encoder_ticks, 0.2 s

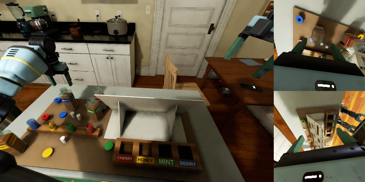R joints 135 29 -94 59 -61 104 -74, 570 -210 415, -9 24 -97, -94 -33 1, 110. L joints 89 50 -39 55 58 -108 8, 559 555 202, -1 0 -100, 25 -97 0, 80. Torso joints 456. Base. Head 15 40. Camera 166 22 581, 74 20 -64, 26 -97 0
3581,2379,979,2723,1359,3234,1211,110,3059,2618,1604,2672,2703,817,2136,80,456,0,0,2048,2218,2502

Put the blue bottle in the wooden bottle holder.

3581,2378,979,2723,1359,3234,1211,110,3039,2627,1611,2678,2706,828,2147,80,456,0,0,2048,2217,2503
